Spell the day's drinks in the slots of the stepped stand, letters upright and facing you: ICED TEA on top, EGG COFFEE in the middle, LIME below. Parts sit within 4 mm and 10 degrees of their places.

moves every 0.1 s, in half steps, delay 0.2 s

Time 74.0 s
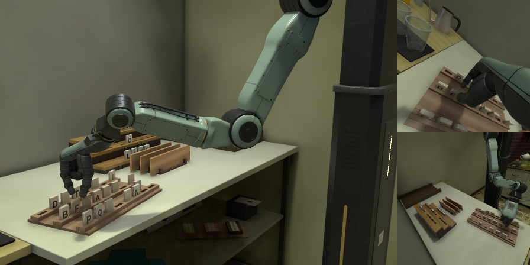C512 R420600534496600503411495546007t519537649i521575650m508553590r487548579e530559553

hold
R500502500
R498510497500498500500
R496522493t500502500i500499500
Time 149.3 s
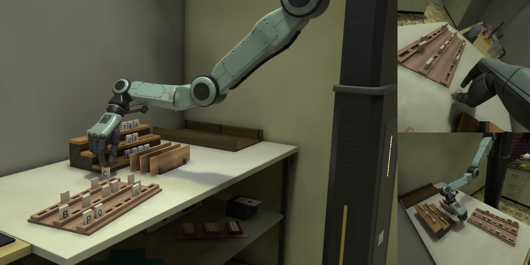C512 R422602618500600500442500418008t519537649i521575650m508552584r487548579e513543604

R500500500500572500500m499500503
R499500498500572500500
R499502498501570502500m500501502
R500500500501568502500m500501501
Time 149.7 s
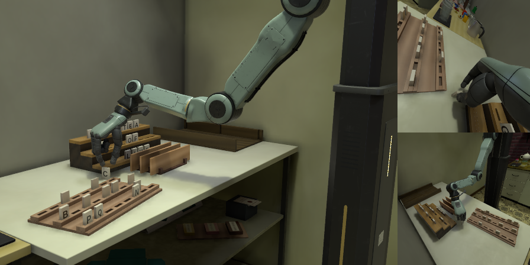C512 R423602618501600500412501453007t519537649i521575650m508552587r487548579e522552598

R500500500500564500500
R500500500500562500500
R500502500502562499500
R499502498502562499500
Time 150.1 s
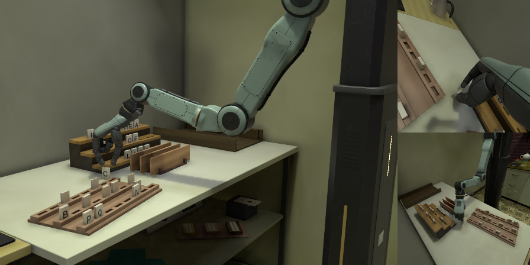C512 R423602618500600499400500503008t519537649i521575650m508553589r487548580e530559589

R499500498503562501500
R500502500502562499500
R500502500502564499500
R499502498502566499500
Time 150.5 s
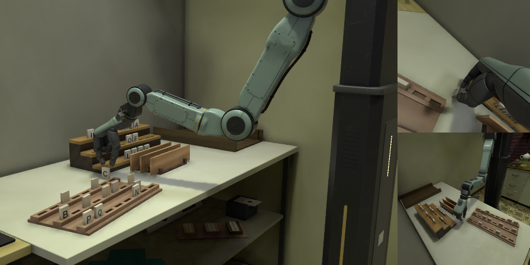C512 R422601618500600499412500548008t519537649i521575650m508553589r487548579e532561583

R499500498502566499500
R500500500501570497500
R498500501499572498500
R497500499499574498500
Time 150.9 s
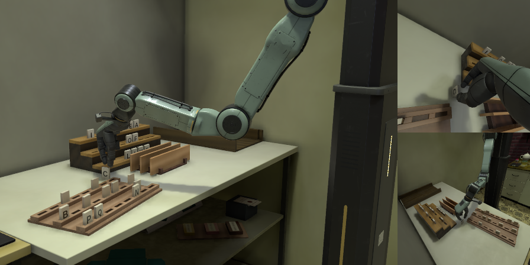C512 R423602618499600500446500584008t519537649i521575650m508553589r487548580e527559579

R499500498501574497500
R500500500501574497500
R500500500501568497500
R500498500499560498500
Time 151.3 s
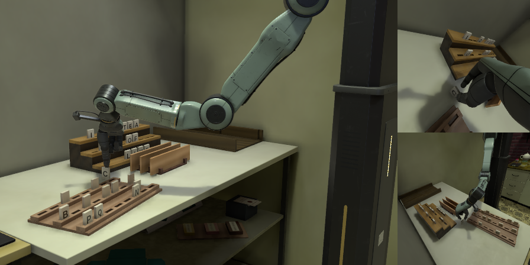C512 R422602618499600500499500600008t519537649i521575650m508553589r487548580e513550578

R502498499499542498500
hold
hold
R500498500500500500500
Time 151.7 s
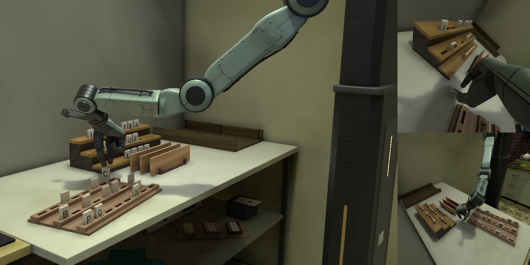C512 R422602618499600500542500591008t519537649i521575650m508553589r487548580e499537579

hold
hold
R496510500503500498500
R489520502507500496500t501501500i500499500
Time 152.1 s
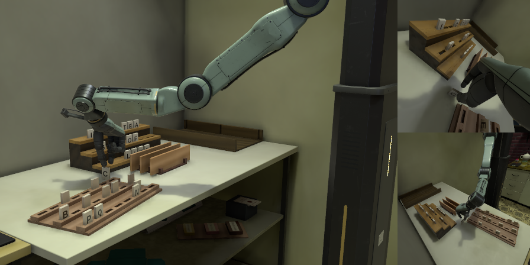C512 R423602618500600500544500590008t519537649i521575650m508553589r487548580e498537579

R489526502507500496500t500505500i500495500
R492526502t500506500i500494500
R497520502t500506500i501494500
R500512500t500505500i501494500
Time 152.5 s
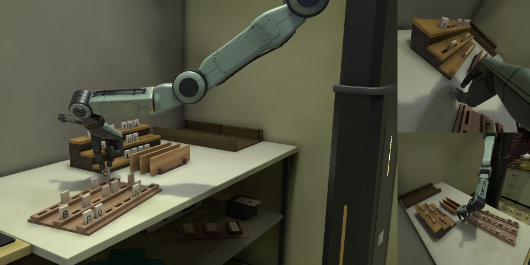C512 R421605619502600504544496590006t519538649i521574651m508553589r487548580e494532578

R500506500t500505500i501494500
R500504500t500502499i500497499
Rt501505498i501494498m500500499r500501499
R501500502t501507497i501493497m500500496r500500496
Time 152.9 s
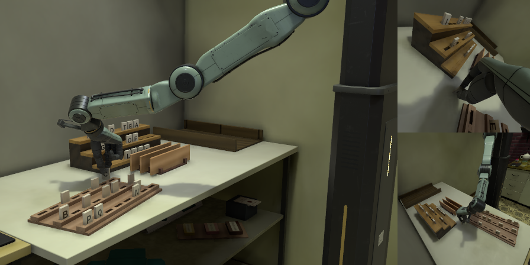C512 R421609619502600504544495590000t519544649i522568651m508553589r487548580e492529579

R499492503t501508498i501492498
R500480504m500500496r500500496
R501470513500494500500m500500496r500500497
R502466527500484500500i501492497m500500496r500500497
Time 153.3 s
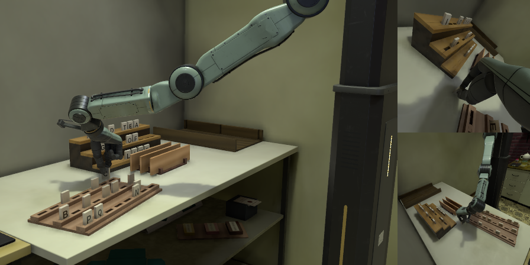C512 R421608619502600504544495590000t519545649i522567651m508553586r487548576e492529579

R504464542500474500500m500500496r500500497
R506464553500468500500
R505466560502464499500m500500497r500501498
R505468560503462501500
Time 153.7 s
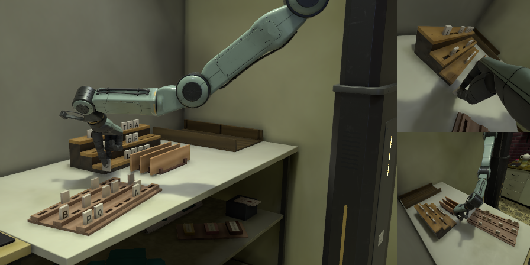C512 R421601625502600504533496594000t519545649i522567651m508553581r487548573e499537580

R505470560501462502500
R504474558500462500500i501493498m500501499r500501498
R504476558500462500500
R504476558501462502500
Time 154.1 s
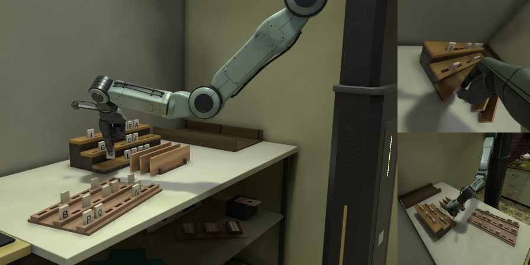C512 R422593638500600505505495600000t519545649i522567651m508553579r487549571e508545585

R504476558501462502500
R504478558501462502500
R504480558501462502500
R504482558500462500500
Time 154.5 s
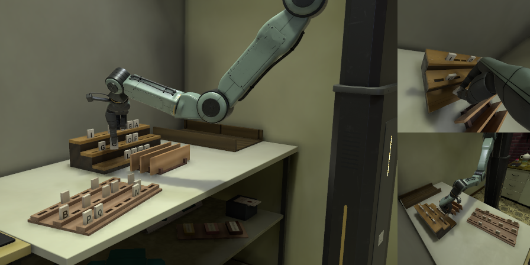C512 R423588651499600505476495597000t519545649i522567651m508554578r487550569e514549591

R504482558500462500500
R504482558501462502500
R505486560501462502500
R505490560500464500500
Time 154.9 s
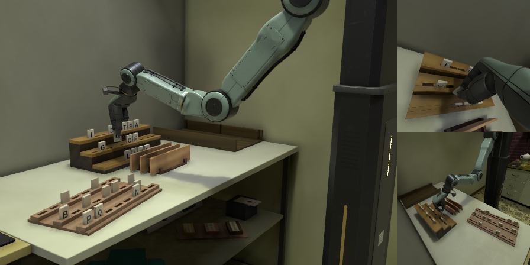C512 R423584664498600504449495586000t519545649i522567651m508554578r487550569e518549599

R505494555500466500500
R504500549501472502500
R503514533499482503500
R503530517498492501500
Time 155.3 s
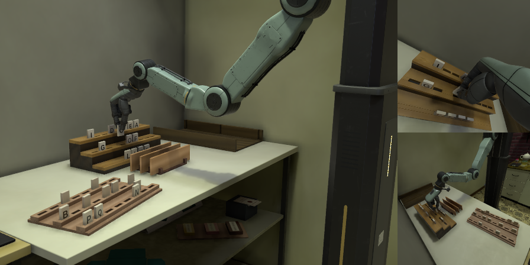C512 R424582676497600504427495568000t519545649i522567651m508554578r487550569e520546609

R501538506500496500500
R499534503
R500524500
hold
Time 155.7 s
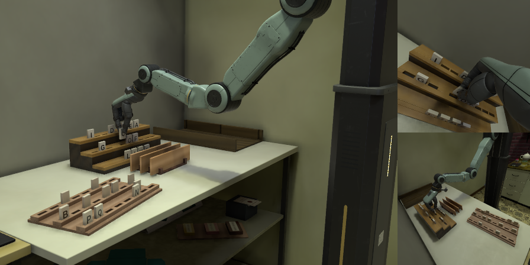C512 R425587681496600503421495561000t519545649i522567651m508554578r487550569e521545613

hold
hold
R499504498499502498500
R499508498
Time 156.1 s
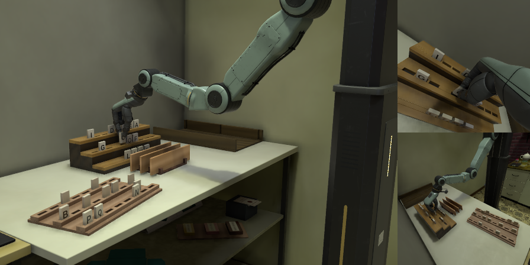C512 R425590681496600503421495561000t519545649i522567651m508554578r487550569e521545612

R500512500499500498500
R502514499
R500508500
R500504500
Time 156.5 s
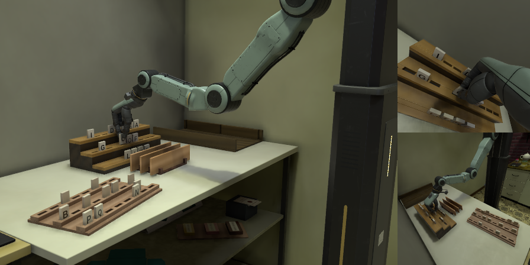C512 R424592681497600502421496562000t519545649i522567651m508554578r487550569e520545612

hold
hold
R500504500t501503499i501496499
R500508500t500501500i500499500
